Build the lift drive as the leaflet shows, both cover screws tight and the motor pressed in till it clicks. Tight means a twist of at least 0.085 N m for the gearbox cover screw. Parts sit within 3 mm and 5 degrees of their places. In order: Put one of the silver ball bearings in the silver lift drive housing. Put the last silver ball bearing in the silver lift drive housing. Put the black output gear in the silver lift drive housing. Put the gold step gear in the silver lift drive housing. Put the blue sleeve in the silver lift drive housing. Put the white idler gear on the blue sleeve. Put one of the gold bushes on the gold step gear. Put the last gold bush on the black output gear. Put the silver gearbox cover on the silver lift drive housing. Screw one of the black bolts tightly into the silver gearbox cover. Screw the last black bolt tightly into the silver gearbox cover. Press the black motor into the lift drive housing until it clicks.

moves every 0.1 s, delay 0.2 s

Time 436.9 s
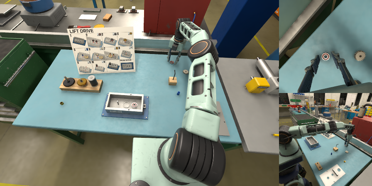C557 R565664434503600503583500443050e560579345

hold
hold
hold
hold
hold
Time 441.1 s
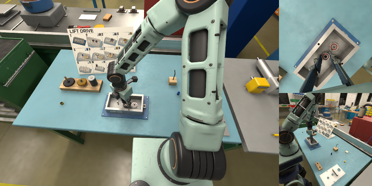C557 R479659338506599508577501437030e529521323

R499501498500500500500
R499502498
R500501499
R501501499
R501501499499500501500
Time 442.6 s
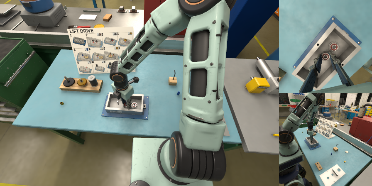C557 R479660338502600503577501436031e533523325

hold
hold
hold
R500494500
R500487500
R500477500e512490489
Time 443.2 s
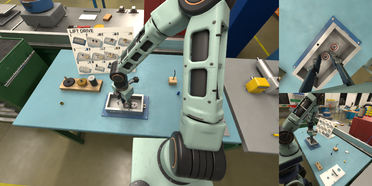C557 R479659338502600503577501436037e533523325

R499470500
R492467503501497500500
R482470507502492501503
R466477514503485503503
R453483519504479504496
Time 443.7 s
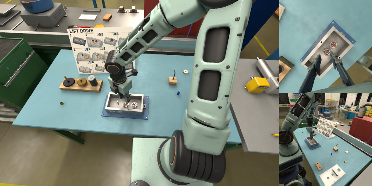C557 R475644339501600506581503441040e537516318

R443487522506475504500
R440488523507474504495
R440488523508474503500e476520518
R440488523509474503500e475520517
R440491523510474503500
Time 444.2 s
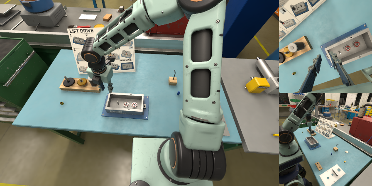C557 R446636351491599514598512482035e527524326

R440493523510474503500
R440496524511474502503
R440499524512475502500
R439500524513475502500e464528506
R439501524513475501496e463531504
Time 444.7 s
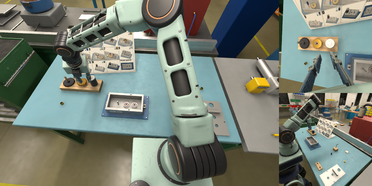C557 R414633364479595524594512532038e509537333

R442504523513477501500e463530500
R446506521513478501500e464528497
R460507516511484500500e473523496
R474506511508489501500
R487503506
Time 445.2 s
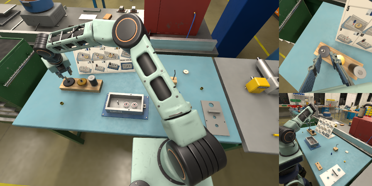C557 R385635375469589533574501568035e490553333

R496501503502498501500
hold
hold
R500506500
R500514500
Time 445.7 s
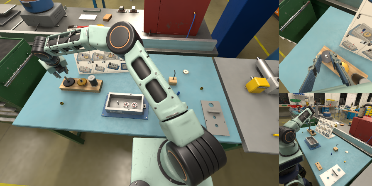C557 R382636376467588534570499571035e488555332

R500522499
R501525500
R501520500
R500511500
R500504499
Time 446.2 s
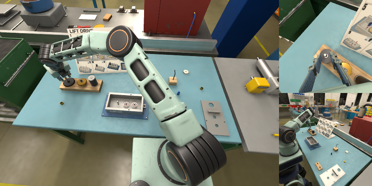C557 R382646376467588534570499571035e487559333

hold
hold
R500500500500501500466
hold
hold
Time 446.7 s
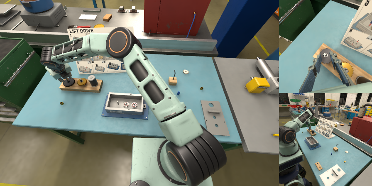C557 R382647376467588534570499571032e487560333

hold
hold
hold
hold
hold
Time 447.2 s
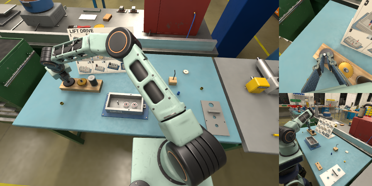C557 R382647376467588535571499571011e486560333

R500498500
R500494500
R500486500
R500475499
R500463497e506485498
R500457494
R500462493
R500472494
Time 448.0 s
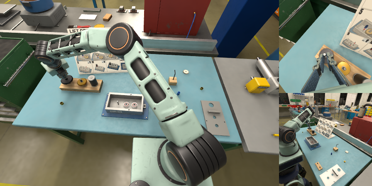C557 R382635375467588534571499571011e488553332

R500486497
R500495499
hold
hold
B499500500
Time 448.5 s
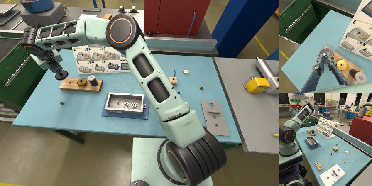C557 R382626373467588534571499571011e489550330

B491502500
B477505500
B462508500
B452509501
B446510501
B448510500
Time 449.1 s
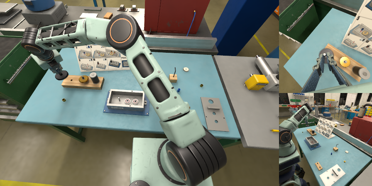C557 R382626373467588534571499571011e489550327

B456509500
B469507500
B485503500
hold
hold
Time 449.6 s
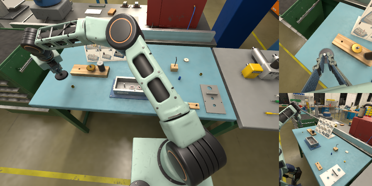C557 R382626373467588535571498571011e489550331

hold
hold
hold
hold
R509496499500502500500
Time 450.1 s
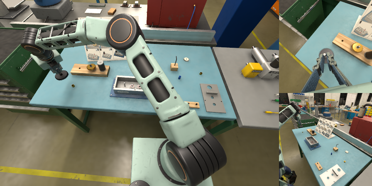C557 R382626373467588535571499571011e489550330

R520493498500504500500
R536490498500508500500
R549492497500511500500
R559497497500513500500e539468498
R562501496499513499500
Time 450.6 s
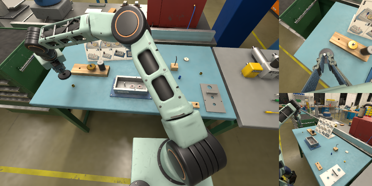C557 R393624372470588537577499564011e500539330

R563504497499514499500
R563504497499514499500
R563504497500514499500e532476486
R563504497500514499500
R563504497499514499500
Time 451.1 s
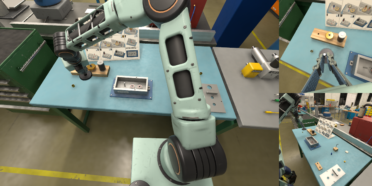C557 R426625370479588543590500544011e519524325

R563504497499514500500
R563504497500515499500e524480479
R563504497500515499500
R562504498500514499500
R563504498500514499500
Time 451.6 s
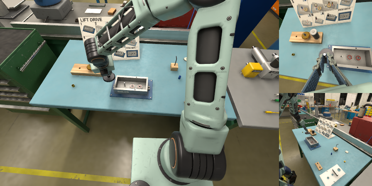C557 R460628369491588547598500519011e533512313

R561504498500514499500
R557506498500513499500e514491482
R547512498500510499500
R532518498500507500500
R517524499
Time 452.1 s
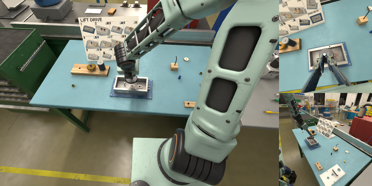C557 R492631367503588548600500495011e542506303

R505527499500502499500
R500522500
R499513500
R500505499
hold
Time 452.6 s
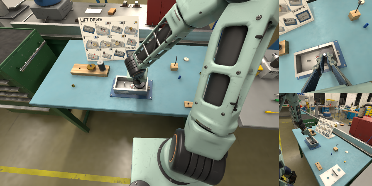C557 R498644367506588547599499489011e542512312

R500499499
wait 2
R500500500
R500502500
R501502500
R500502500
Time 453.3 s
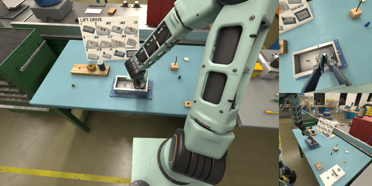C557 R499645367506588547599499489011e542513313

R500502500
R500502500
R500501500
R500501499
hold
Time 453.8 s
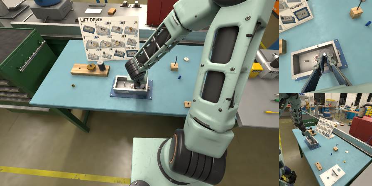C557 R499647367505588547599499490011e542514315

hold
hold
R500500500
R500501500
R500501500
R501501499
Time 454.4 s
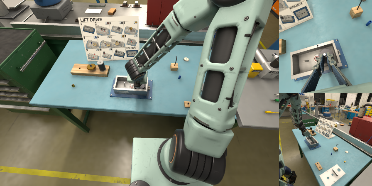C557 R499648367505588547599499490011e542515316

hold
hold
R500499500
hold
R500500500500500500515
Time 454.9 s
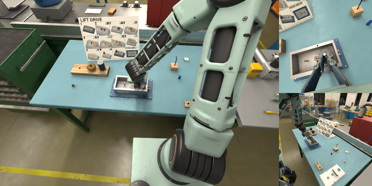C557 R499648367505588547599500490011e542515316

hold
hold
hold
hold
hold
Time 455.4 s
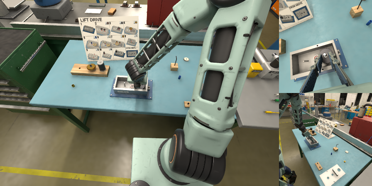C557 R499648367505588547599500490026e542515316

R500495500
R500488500
R498478500e500486482
R493472503e499485479
R480476509500498500500
R465483516500496500505
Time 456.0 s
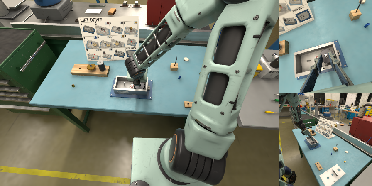C557 R498640368505588547599500489026e542510309

R452491522499494500500
R443496526499493500500
R441498527500493500500e480526533
R441497527501493500500e478528531
R440497528501492501500
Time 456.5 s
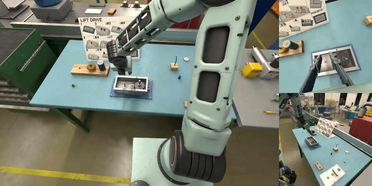C557 R472635379501589547600499500031e534517320

R440498528501492501500
R440498529501493501505
R441498528501493501500
R441498528501492501500e464535516
R441500527502492501497e463538513
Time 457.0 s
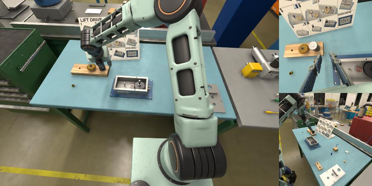C557 R440633394495589546599499513036e517534332

R446507526502493501500
R455515522502494501500
R469518516502495501500
R482516510502496501500
R493508505
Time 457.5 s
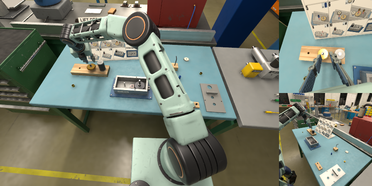C557 R415639406490589545597499525034e498554337

hold
R500499501
hold
R500501501
R500506501
R500511501
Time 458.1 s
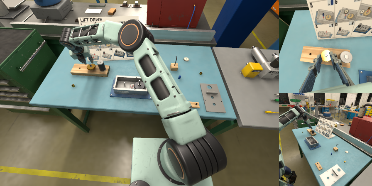C557 R412641407488588546596499527034e496556337

R499517502
R500520502
R500517501
R499508500501500501500
R500503499
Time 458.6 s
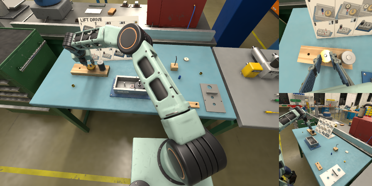C557 R412648408488588546596499526034e495560338

hold
R500500500
R500500500500500500467
hold
hold
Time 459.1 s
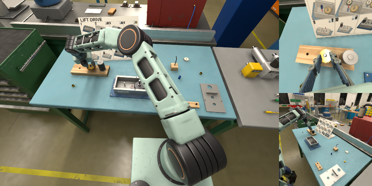C557 R412650408487587547596500526034e495560338

hold
hold
hold
hold
hold
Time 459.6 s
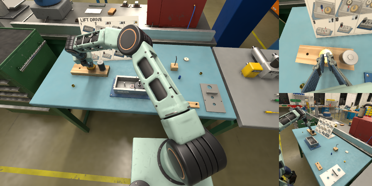C557 R412650408487587547596500526011e495560338

R500498500
R500494500
R500486500
R501476500e505491500
R504463498
R508454496
R517452492
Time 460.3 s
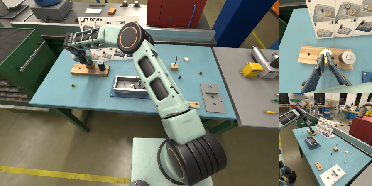C557 R413643408487588547596500526011e497556337

R526460486
R540474480e540463494
R549488475
R555497473
R558500471
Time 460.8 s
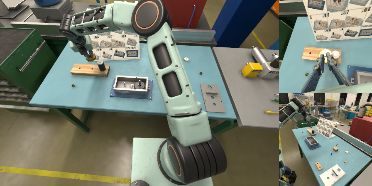C557 R427623401487587547596500526011e515536333

R558502470e542468479
R558503470e539471476
R558504470499501499500e535472471
R557504470
R556504471
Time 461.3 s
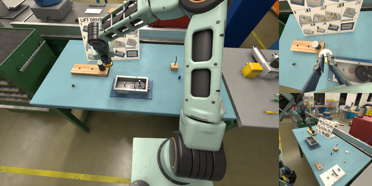C557 R457625385487587547596500527011e538518320

R555505472
R545511477
R533518483e509495489
R518527491e505507509
R506532496e502516524
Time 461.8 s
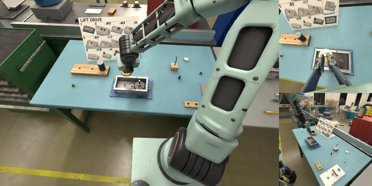C557 R484629371487587547597500526011e547507304

R500534499
R500531499
R501523499
R501514499
R500506499
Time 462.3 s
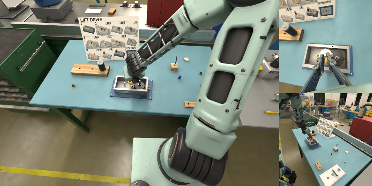C557 R487645369488588546597500526011e548517317

hold
R500499500
R500499500
hold
hold
R501499500
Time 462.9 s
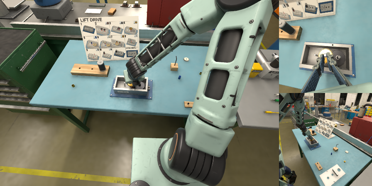C557 R487648369488588546597500526011e548519319

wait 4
R500500499500501500500
R500502499
R500503499
R500502499
R500502499
R500502500
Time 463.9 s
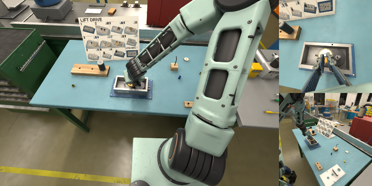C557 R487649369488588546597500525011e548520320

R500502500
hold
hold
hold
R500500500
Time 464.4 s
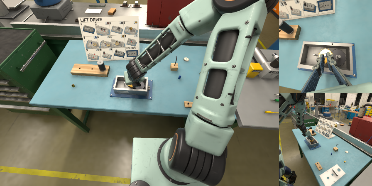C557 R487650369488588546597500525011e549521321

R500502500
R500502500
R500501500
hold
hold
hold
